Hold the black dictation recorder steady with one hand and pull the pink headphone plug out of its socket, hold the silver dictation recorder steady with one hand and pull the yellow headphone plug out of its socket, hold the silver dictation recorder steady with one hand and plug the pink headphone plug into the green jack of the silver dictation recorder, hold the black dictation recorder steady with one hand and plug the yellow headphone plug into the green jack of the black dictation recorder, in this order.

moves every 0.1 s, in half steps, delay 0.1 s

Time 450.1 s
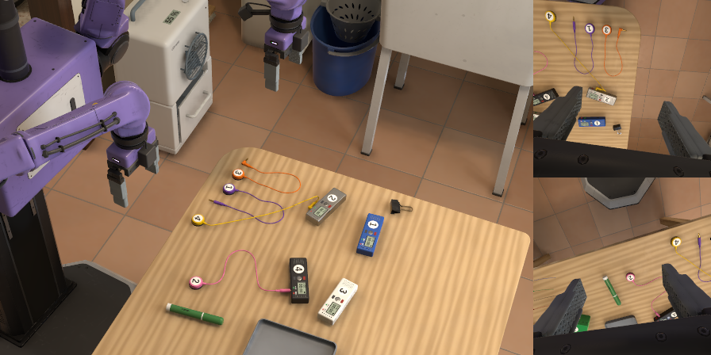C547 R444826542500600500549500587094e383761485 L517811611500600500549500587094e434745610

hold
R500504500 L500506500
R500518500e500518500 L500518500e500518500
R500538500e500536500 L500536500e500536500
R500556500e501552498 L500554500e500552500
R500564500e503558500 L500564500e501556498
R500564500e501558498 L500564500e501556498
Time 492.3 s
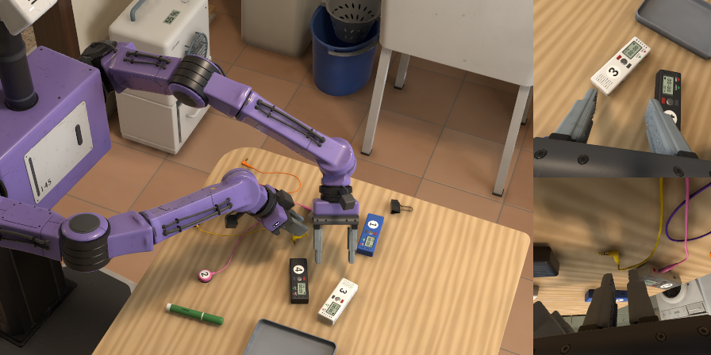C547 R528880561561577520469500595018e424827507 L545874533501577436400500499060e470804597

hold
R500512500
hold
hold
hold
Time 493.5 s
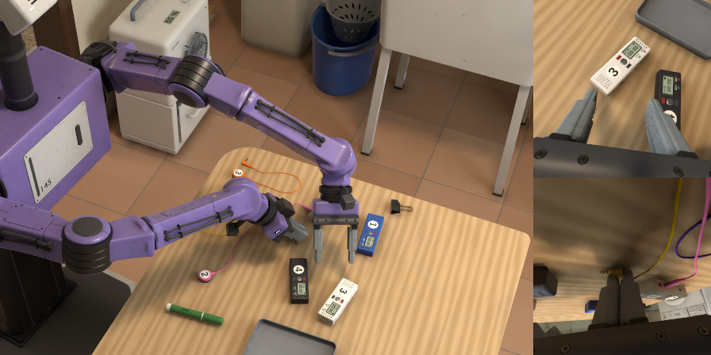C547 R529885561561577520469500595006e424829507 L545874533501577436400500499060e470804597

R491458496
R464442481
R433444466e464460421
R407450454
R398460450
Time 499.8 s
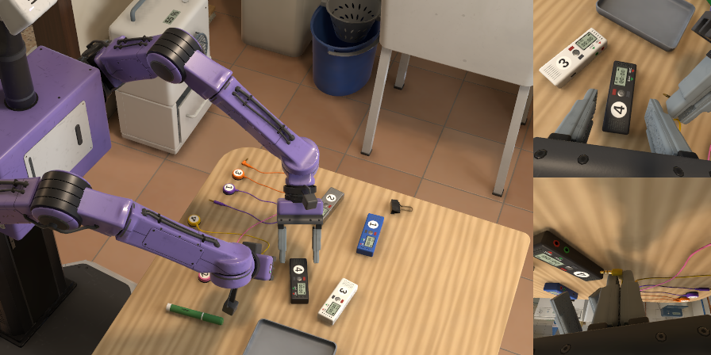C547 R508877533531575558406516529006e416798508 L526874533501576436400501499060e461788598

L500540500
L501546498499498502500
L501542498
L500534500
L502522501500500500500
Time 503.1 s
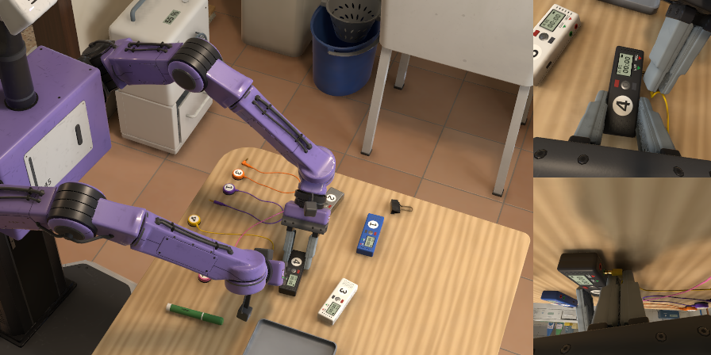C547 R514883534529575559405517526006e422808510 L525884538482577438404500528037e470797602

hold
hold
R503500500
hold
L497500500e496504495
R500498500500500500500 L498500499500502500500
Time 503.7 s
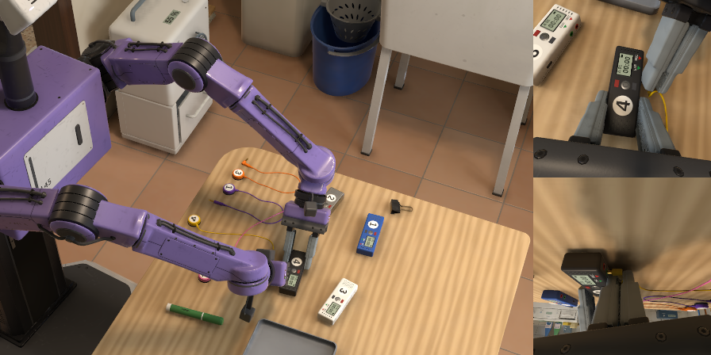C547 R515883534529575559405517525006e422810510 L525884538482577438404500528037e470797602

R497498500500500500510 L500500497500500500500
R497498500500500500507
hold
hold
R502494501
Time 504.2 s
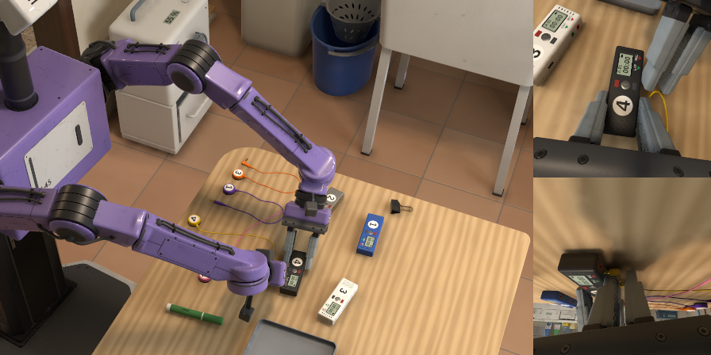C547 R515883534529576559405517525013e422809510 L525884538482577438404500528037e470798601

R500486500
R499480502
R496476502
R487484498504502508500
R474496491508504523500
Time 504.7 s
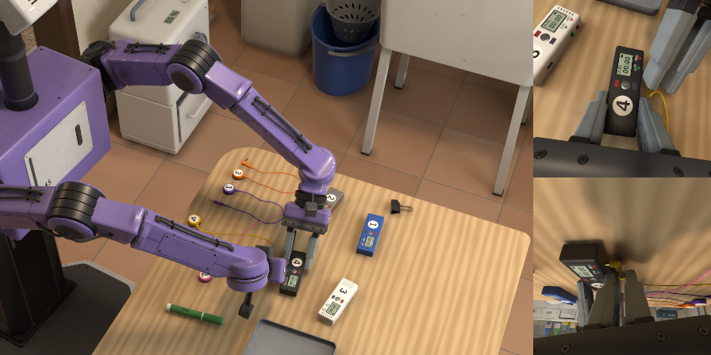C547 R514880534529575559405517525013e421807510 L525884538482576438404500528037e470798601

R471506489510506530487
R480506490
R491502496503502512500
hold
R499506502
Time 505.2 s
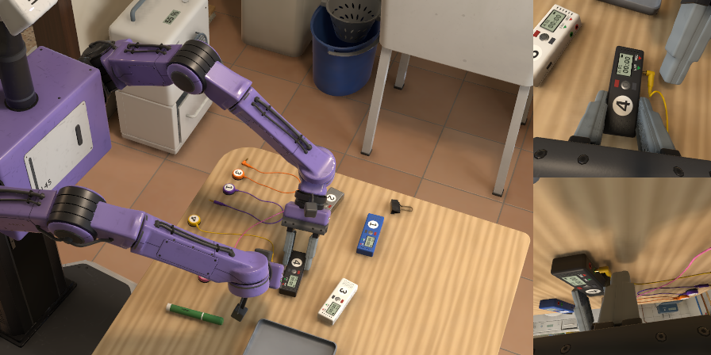C547 R510881533520576562404502528000e421809509 L525884538482577438404500528037e470798601

R499516502500500500500
R500522500
R503518500
R506510499 L499498502
R506504499 L497498500500502500500
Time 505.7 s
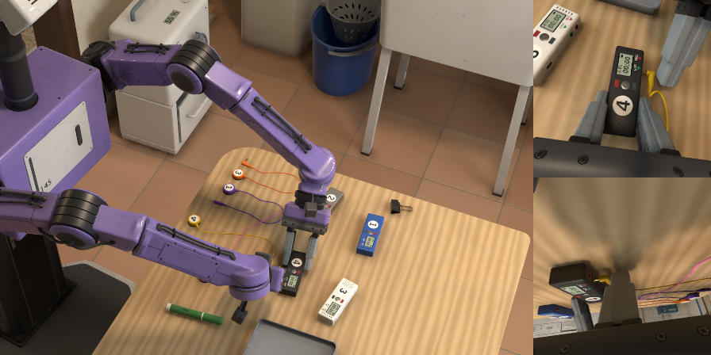C547 R511884533520576562404502528000e422811509 L525884538482577438404500528037e470798601

R508500499500500497500 L493498502499504502500
R512500497 L489498505500508503500
R516498495498502496500 L486500505500510503500
R518498493 L482500504502512504500
R519498491 L479502505501514506500
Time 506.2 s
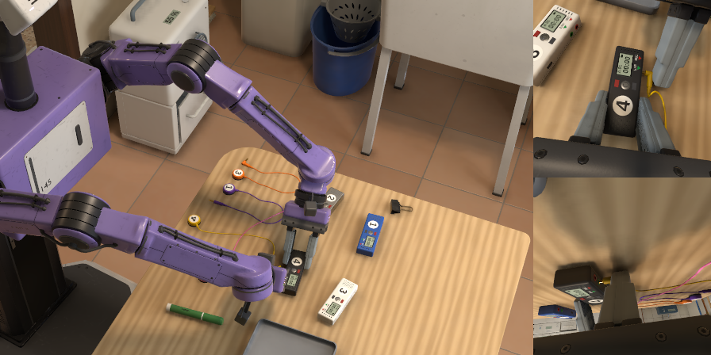C547 R512884533520576562404502528000e423814509 L525884538482577438404501529037e470797601

R519498491
R516498492 L480500503500514507500
L480500503
R510498493 L483500503501512506500
R506498495 L489500502499506504500
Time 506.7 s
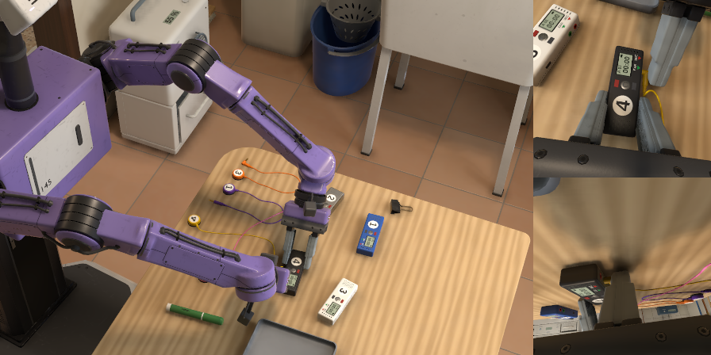C547 R513884533519576562404502527000e423816510 L525884539482577439404501529037e470797601

R501498496500502497500 L496500499498504503500
R496498499 L498500499499500502500
R493498500 L501500498
R494498501500500500500 L503500500500498500500
R496498499500500500500
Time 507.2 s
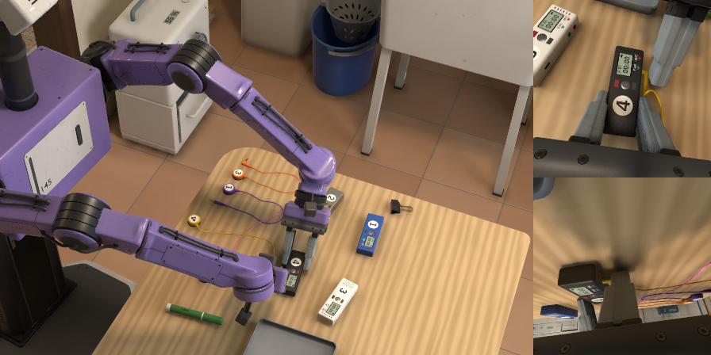C547 R512884532520576562404503528000e423814509 L525884538481577438404500529037e470798601

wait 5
L499498502
hold
hold
hold
L500498500500500500517
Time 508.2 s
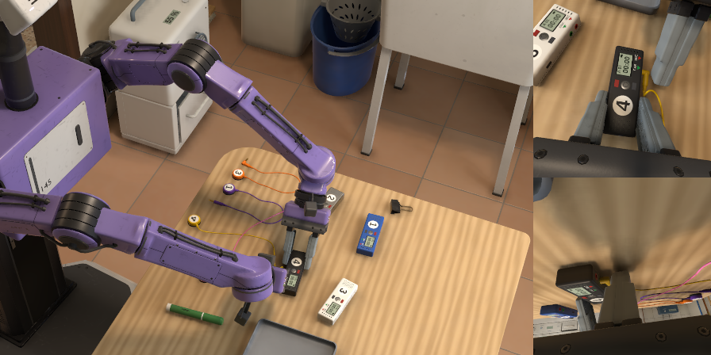C547 R512884532520576562404502528000e423814509 L525884538482576438404500528037e470797601

hold
hold
L500500500
R500496500 L500498500
R500478500 L500480500
R497454500 L498454503
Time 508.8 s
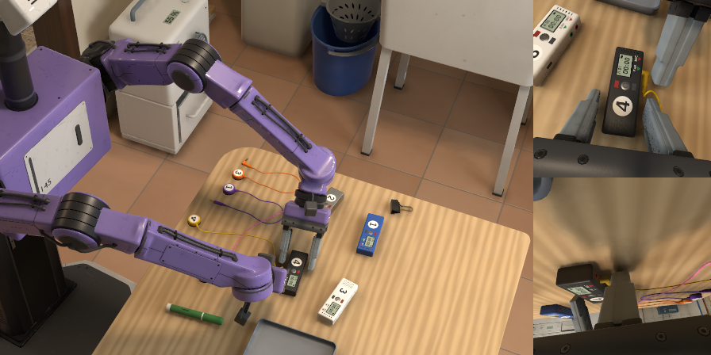C547 R512884532520576562404502528000e423814509 L525884538482576438404500528054e470797601

R483422500 L492420514
R464398501 L482398531e462428522
R441390499e446382495 L471390550e450416531
R428394500500500500540 L462396562e446416537
R431416499500500500540 L465418558e452430534
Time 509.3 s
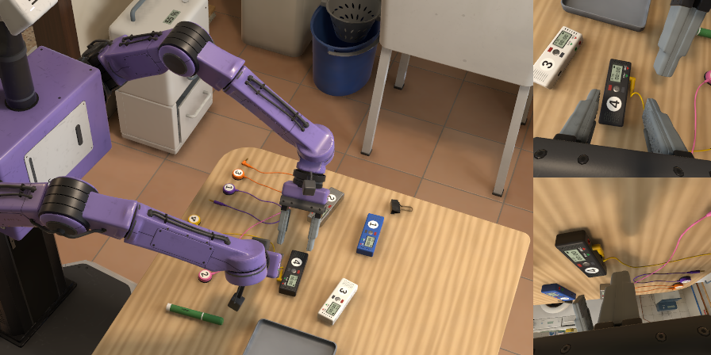C547 R508869532520576562404503528000e418800508 L523869542482576438404500528054e465787605

R446440500500500500540 L474440545
R468466499502498501526 L485468527
hold
hold
L500500500
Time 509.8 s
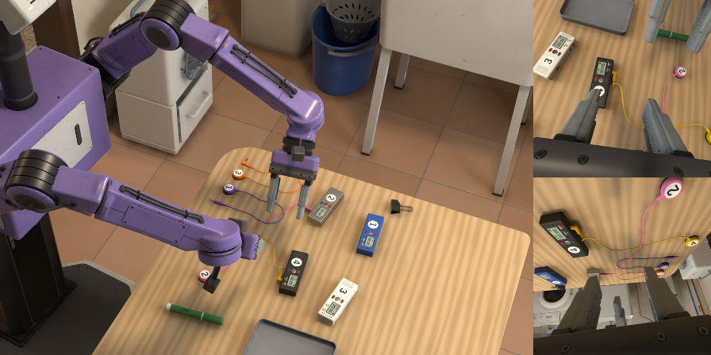C547 R497857532520576562404503528054e408785508 L518857551482576438404500528054e457776610

hold
hold
hold
hold
hold
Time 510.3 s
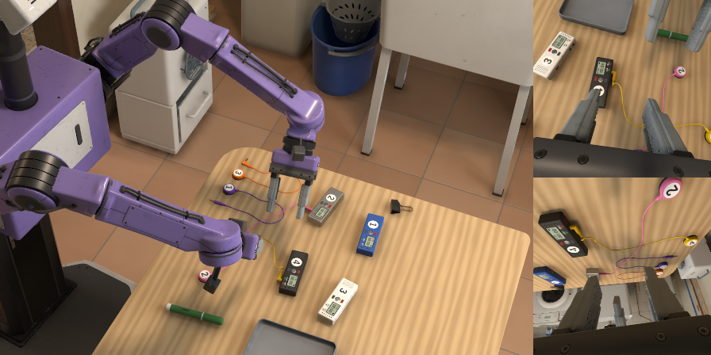C547 R497856532520576562404503528054e408785507 L518857551482576438404500528054e458776610

hold
hold
hold
hold
hold
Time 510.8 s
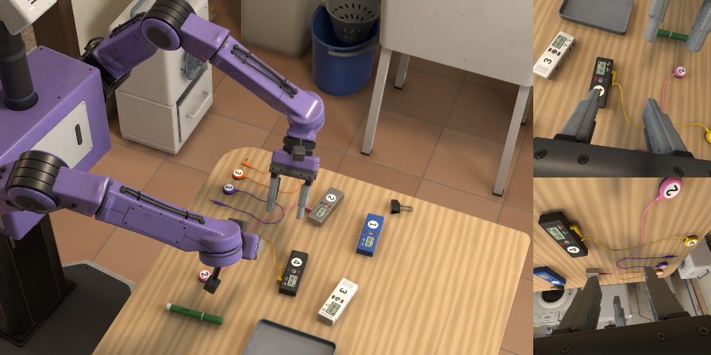C547 R497857532520576562404503528054e408785508 L518857551482576438404500528054e458776610

done
